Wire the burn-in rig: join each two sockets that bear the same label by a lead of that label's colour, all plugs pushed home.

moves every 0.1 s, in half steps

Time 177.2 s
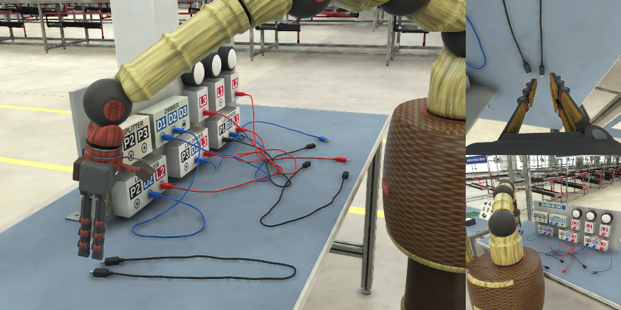C520 R434618465479598502493501400030e537506503

hold
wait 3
R503496503
R503496505
R503494505
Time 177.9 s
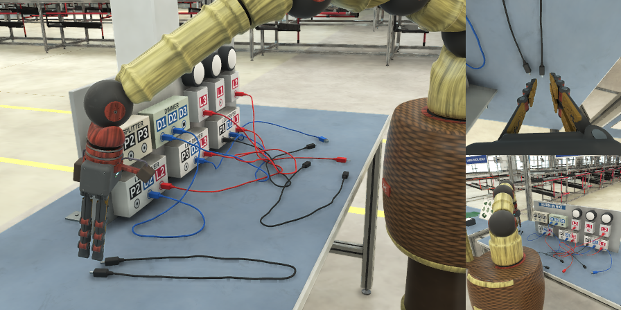C520 R434618465479598502493500400030e537506503

hold
hold
hold
R512508503500502500500
R521522505498506500500
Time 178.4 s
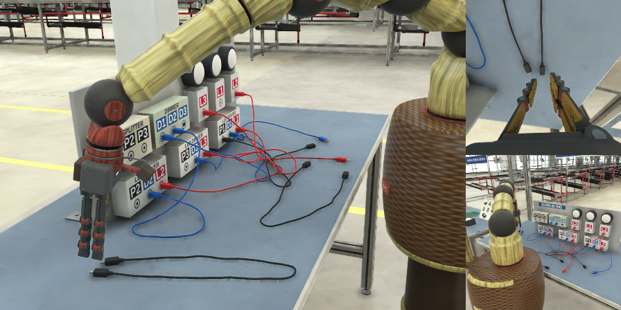C520 R434619465479598502492500400030e537506503

R526538504498508500500
R524542503
R516540504500504500500
R507530504
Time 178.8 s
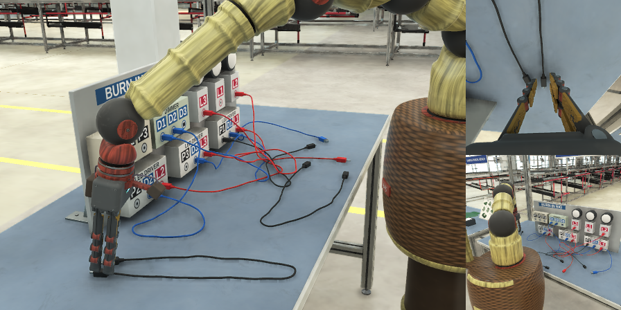C520 R438628466479598502488500401030e537508502

R503520503
R504512501
hold
hold
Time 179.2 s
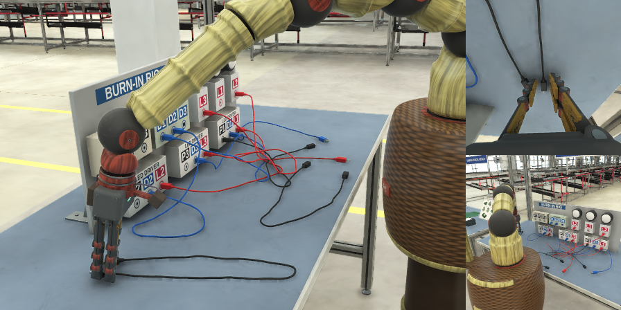C520 R438631466479598502488500401030e537510502

hold
hold
R503498503500500500470
hold
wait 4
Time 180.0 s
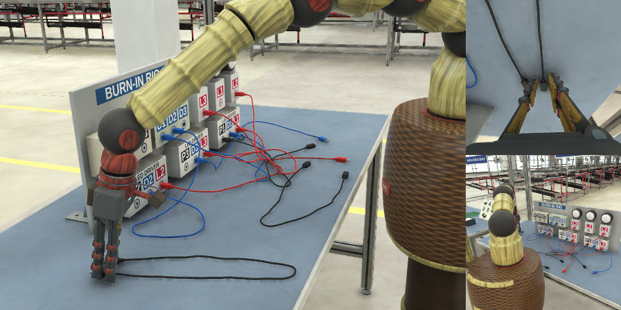C520 R438631466479598502488499401023e537510502

hold
hold
hold
hold
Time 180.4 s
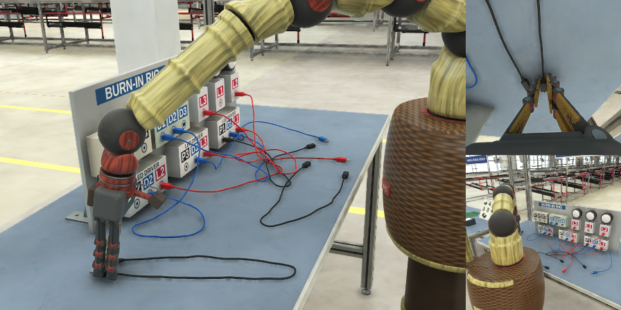C520 R438631466479598502488500401014e537511502

hold
hold
R505472507
R509448516
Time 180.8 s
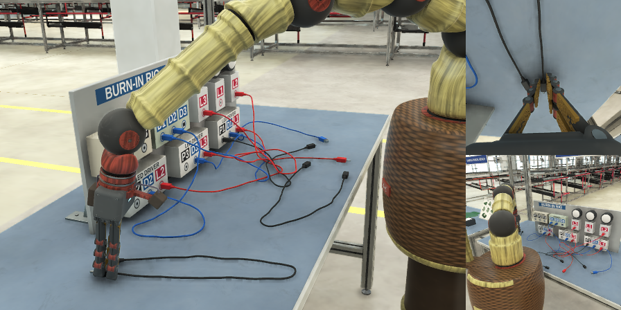C520 R438630466480598502488500401014e537509502

R516432538500504502500
R527438561500508500500
R534452586500512500500
R539466599500514498500
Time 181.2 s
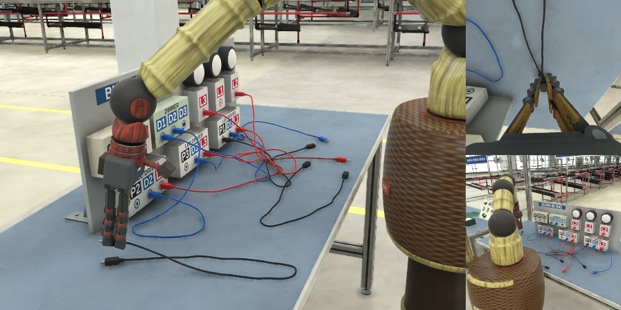C520 R443618477478598503483499401014e541494508

R544480606500514498500
R544482604500514498500
R544482606502514498500
R544482606502514498500
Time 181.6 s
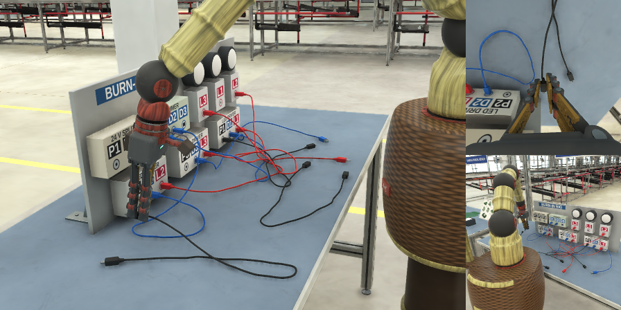C520 R451615498479598505473499404014e546482519

R544486606500514498500
R543496602500514500500
R531522581502510500500
R515546553502506498500
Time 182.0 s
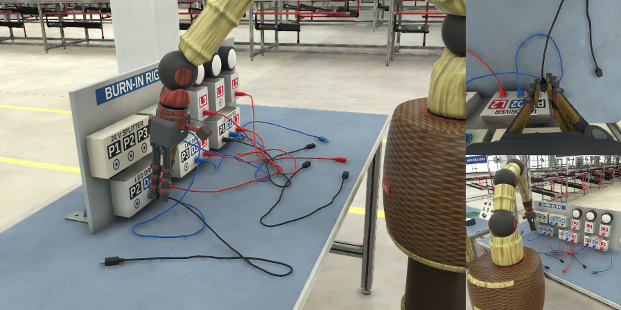C520 R459615518480598507465499406014e549475528

R494552527
R478538518500502500500
R477516513
R481500512
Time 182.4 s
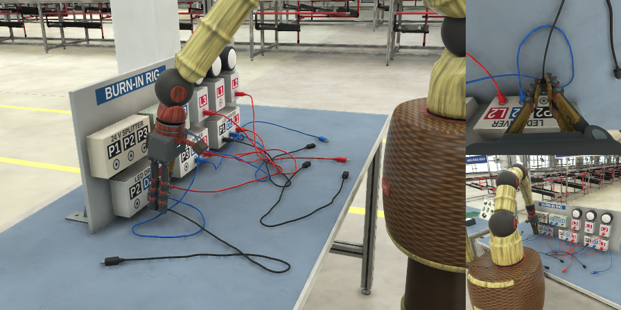C520 R456625522481598508463500407014e544482530

R484492509
R488494508
R492498506
R495498505
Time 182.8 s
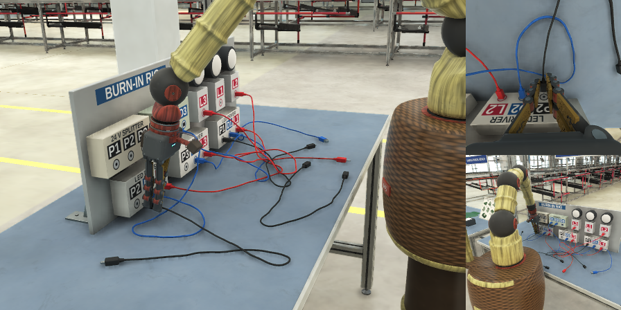C520 R453624524481598507463500407014e543484531

R495496503
R497496503
hold
hold
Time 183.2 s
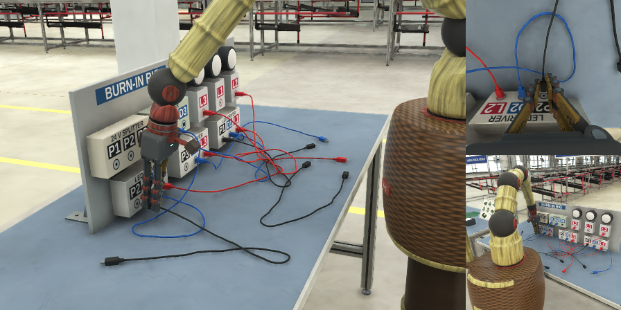C520 R452624524481598507463500407014e542484531

hold
hold
hold
R502496500
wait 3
R500496502
R497496503
R493496505500498500500
R490496506
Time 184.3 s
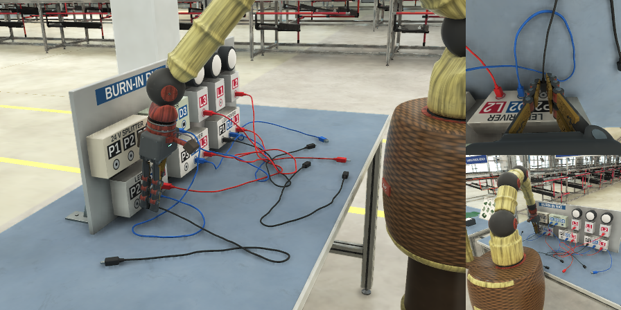C520 R451624524480598507464500407014e542485531

R490496506
R490496506
R490496506
R488494508
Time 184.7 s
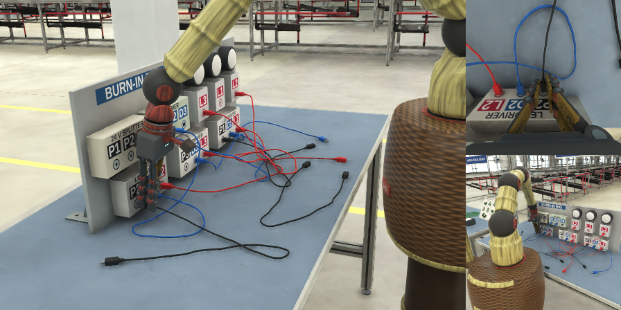C520 R450624525481598507464500407014e541486532

R484494507501500504500
R484494507
R482494506
R480494508501500504500
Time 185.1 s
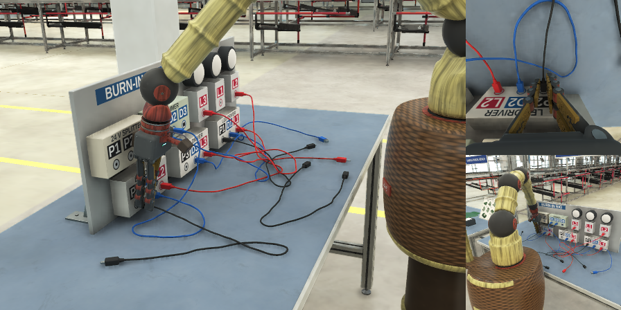C520 R448624526481598508464501407014e540487532

R480492508501500506500
R475492511
R471492512502500509500
R468490513502500509500
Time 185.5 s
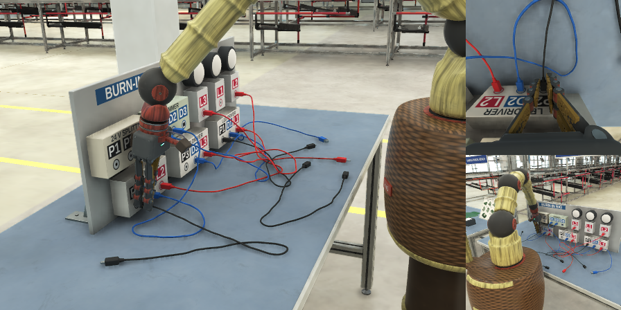C520 R447624526481598508464501407014e539489532

R466490513
R462490516502500511500
R500498502500500500500
hold
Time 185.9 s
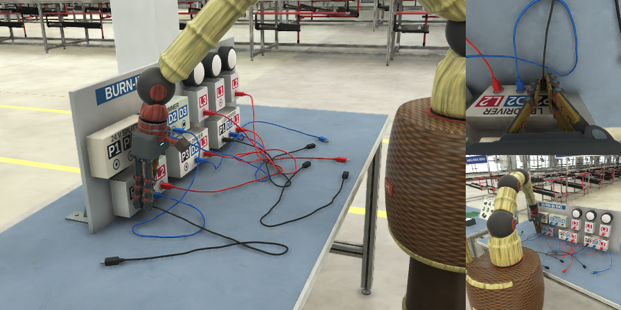C520 R447624526482598508464501407014e539489532

hold
hold
R499498506
hold
R499498506502500502516
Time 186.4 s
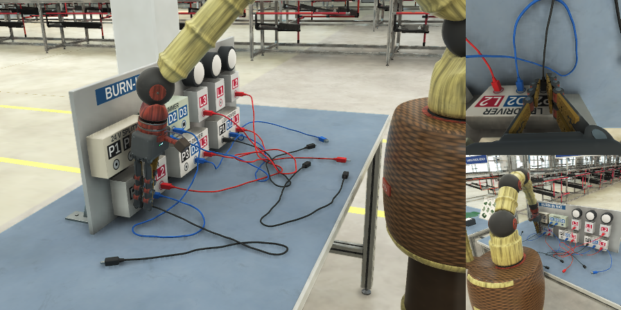C520 R447624526483598508464501407014e539488532

R501498504
hold
hold
R503498503
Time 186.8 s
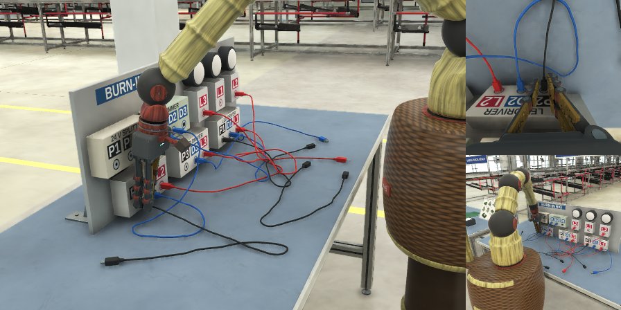C520 R447625526482598508464501407023e539488532

hold
hold
hold
R506492499
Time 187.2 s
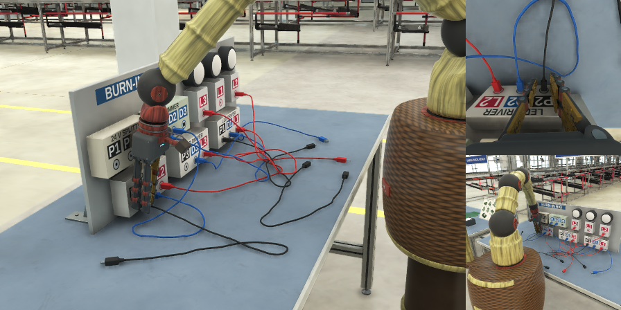C520 R447625526482598508464501407030e540488532

R509480498
R514464493
R514442483500498500500
R513426468500494500500
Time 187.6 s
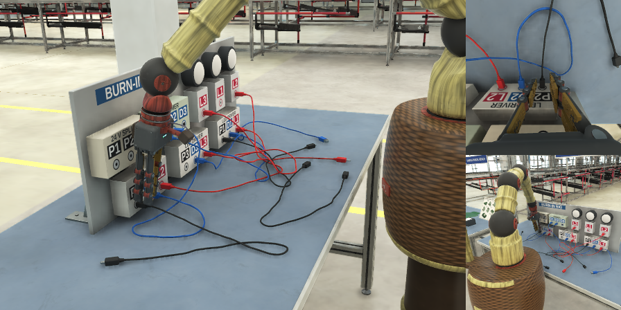C520 R449617523481598508465501406030e543483531

R500416447500488500500
R488422428500482500500
R476450406500474500500
R470482395500468500500
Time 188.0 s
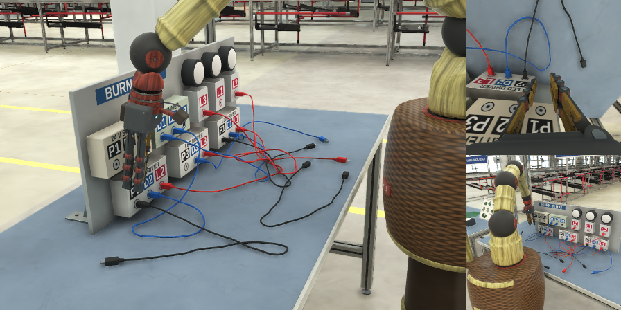C520 R446604507480598506479501402030e546477525

R467512390500462500500
R469526393498460502500
R473532402498462502500
R477532413497466503500
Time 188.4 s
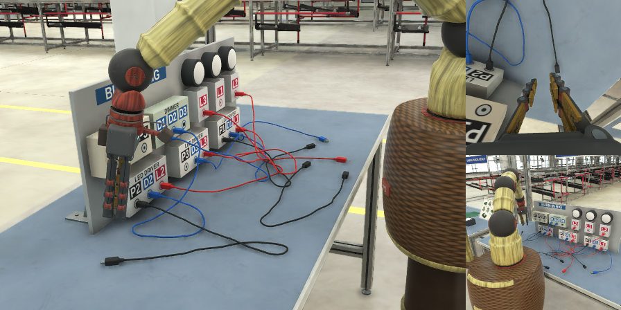C520 R439610485479598500506501400030e542487515

R481534430497472503500
R487534450498480502500
R492528472500488502500
R496520489
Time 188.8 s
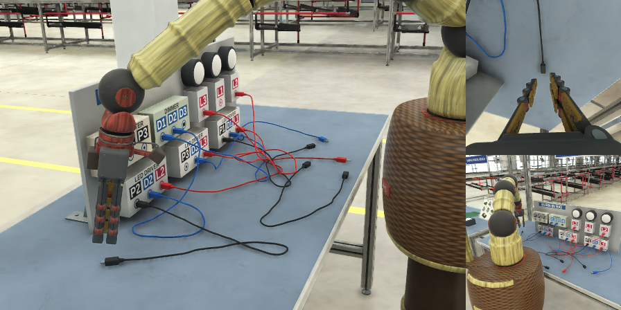C520 R436617476479598497519501402030e538497510

R502510498
R502502502
hold
hold
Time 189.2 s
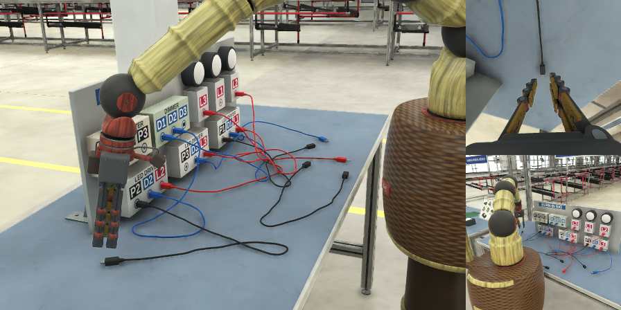C520 R436619475478598497519501402030e538498510

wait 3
R504496501
hold
R504496501
R504494501
hold
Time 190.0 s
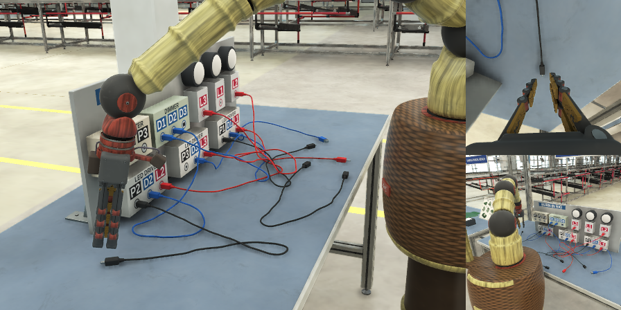C520 R436619475478598497519501402030e538498510

hold
R509504504
R519516508498498500500
R524530510498498498500
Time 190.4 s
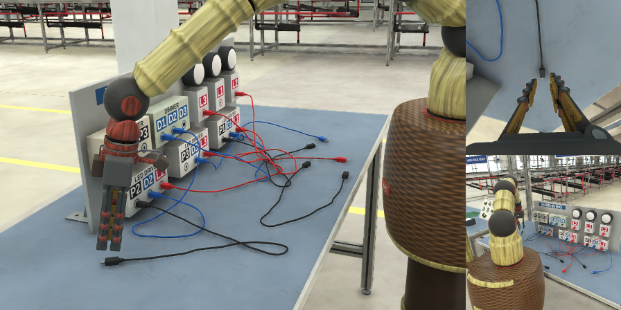C520 R439621476479598496519500402030e538498510

R524536512498500498500
R519538508
R511534505
R506524501
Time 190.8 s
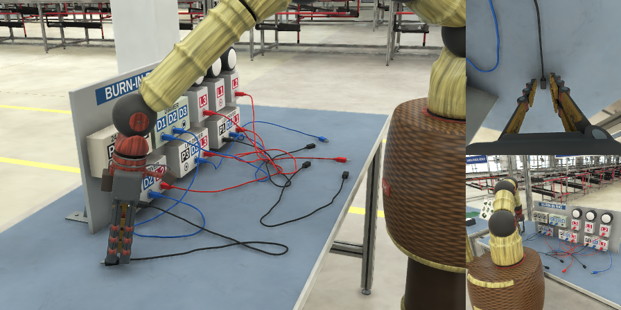C520 R441629477480598496519500402030e538501510

R502514502
R502506502
hold
hold
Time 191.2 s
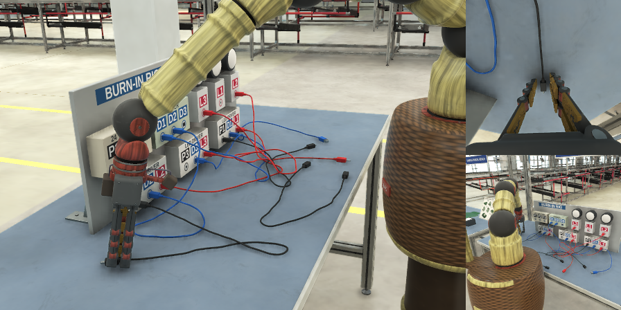C520 R441631477480598496519500402030e537502510

R503498503500500500470
hold
hold
hold
hold
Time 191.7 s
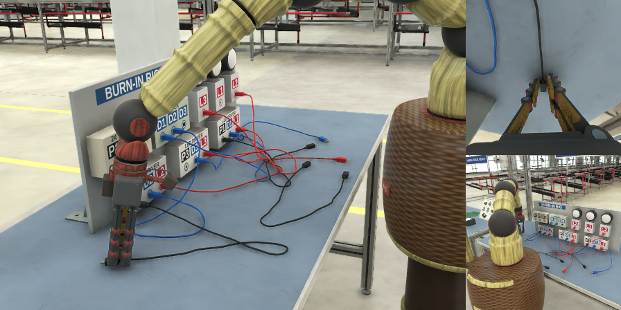C520 R441631477480598496519500402015e537502510

R502496502
hold
hold
hold
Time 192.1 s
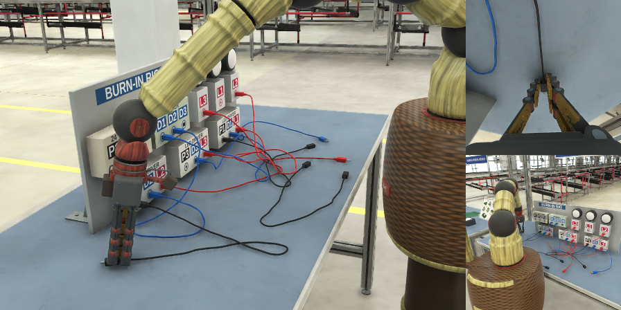C520 R441631477480598496519500402014e537503510

hold
R503472505500506500500
R508446512500512500500
R512424527500520502500
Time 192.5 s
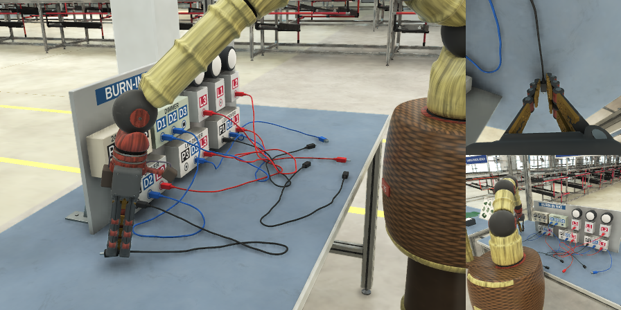C520 R442625478479598497514500401014e539499510

R522422546500524500500
R531422564498526500500
R536428578498526498500
R540434587500528498500
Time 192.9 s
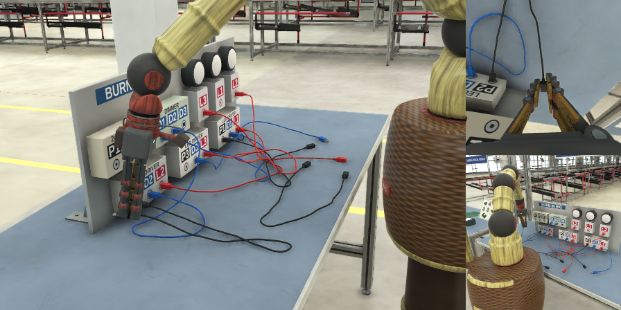C520 R448610491478598500495499400014e545483517

R541438589502528498500
R541438589502526498500
R539440589500526498500
R534446586500526498500
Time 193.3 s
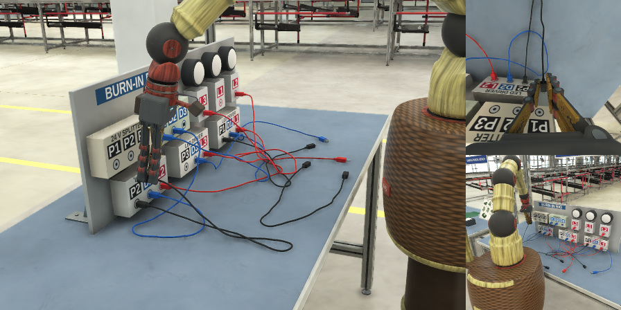C520 R456598509479598504477499403014e553469525

R525454579500524498500
R510470564500520498500
R495484548500516498500
R485496529502510498500
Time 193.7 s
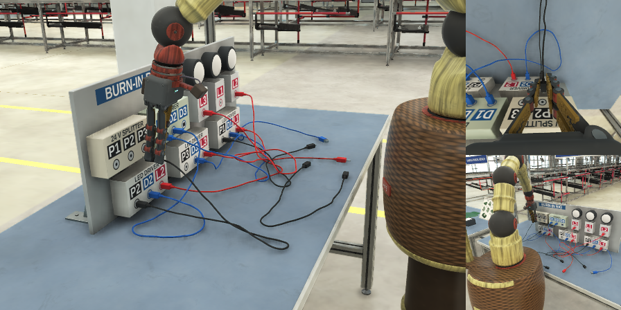C520 R457593521481598507464499407014e556464531

R480498516
R484496509
R488494508500500502500
R492494508
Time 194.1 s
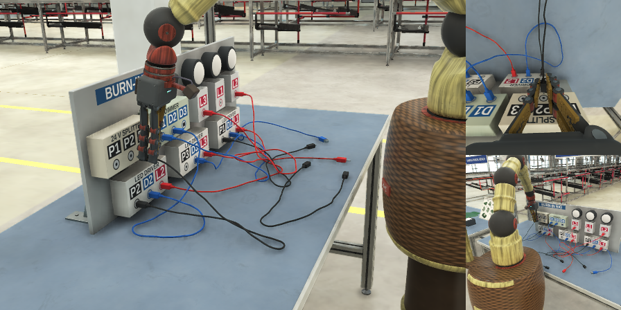C520 R453594523481598507463500407014e554466532

R494494507
R497496505
hold
hold
hold
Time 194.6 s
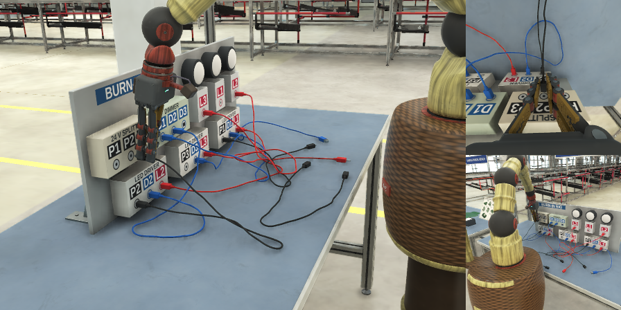C520 R452593523480598507463500407014e553467532

R502496502
R497498503
R495498505
R495498505500502498500
R493498505
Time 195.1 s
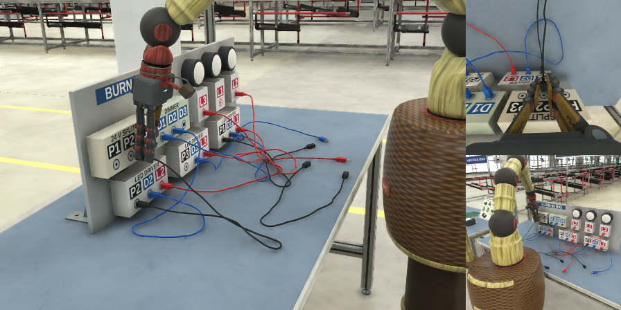C520 R451594524481598508463500407014e552468532

R493498505
R492496506
R492494506
R490494508500500502500
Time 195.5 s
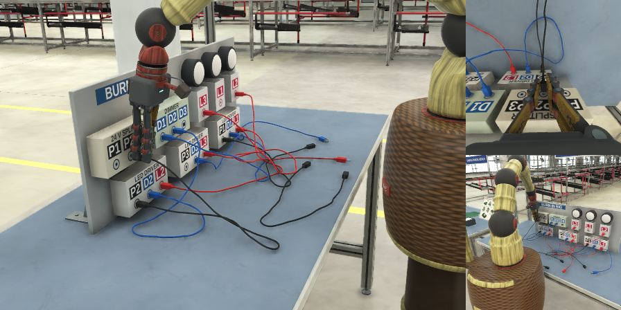C520 R449594524482598508463500407014e551469532

R486496509
R481496510
R481498510
R484496509501500504500
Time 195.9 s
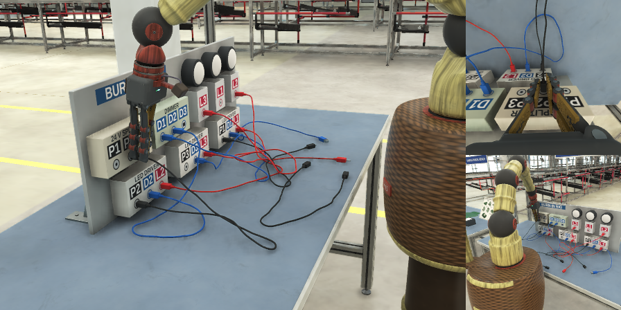C520 R448594525482598508462500407014e549471533

R484496509
R479496512503500507500
R475494513
R470494514502500509500
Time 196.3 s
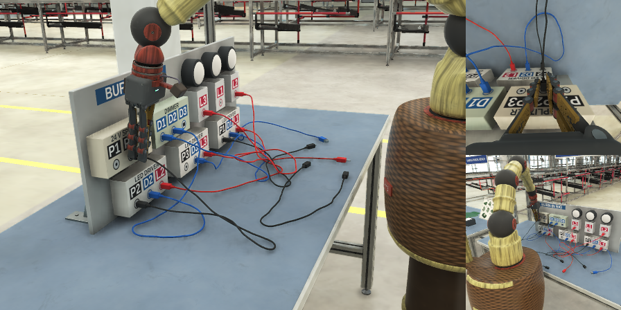C520 R447594525482598508463501407014e548472533

R470494514
R466492515502502511500
R499498504500500500500
hold
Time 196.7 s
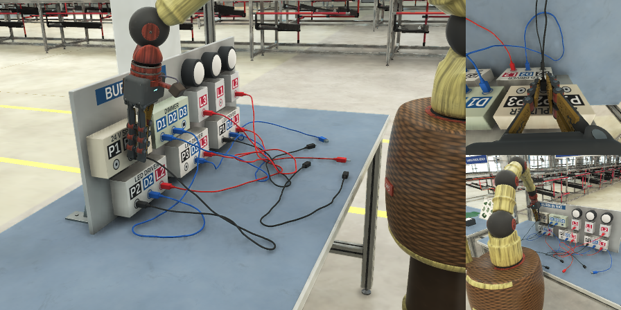C520 R447594525483598507463501407014e547473533

hold
hold
hold
hold
R499498504502500502516
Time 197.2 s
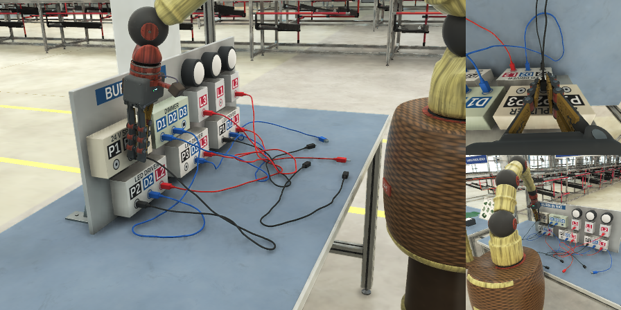C520 R447594525483598507463501407014e548471533

hold
hold
R502498502
hold
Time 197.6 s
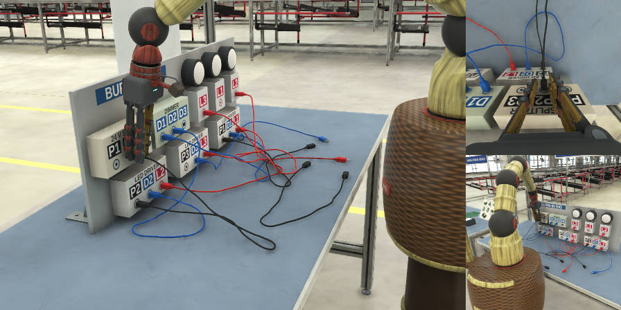C520 R446594526483598508463501407030e548471533

hold
hold
R506496501
R506494501
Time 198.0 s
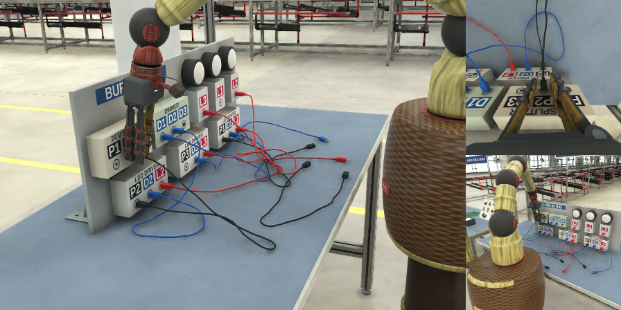C520 R447594525482598508463501407030e549471533

R510484500
R515472495
R533458491
R555454494500504500500
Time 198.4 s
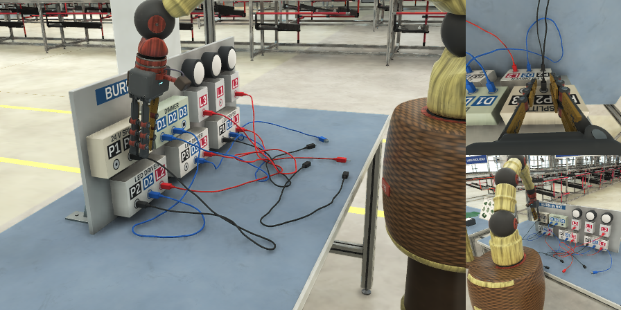C520 R451589524482598508463501407030e552467533

R579474512498516500500
R597500532498530500500
R606522548500536500500
R603522552500536500500
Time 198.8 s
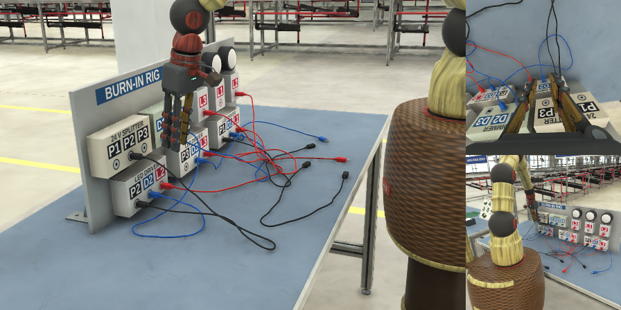C520 R470589530483598511445500416030e563457534

R603522552500538498500
R604520550500538498500
R604520550500538500500
R605522550500538500500
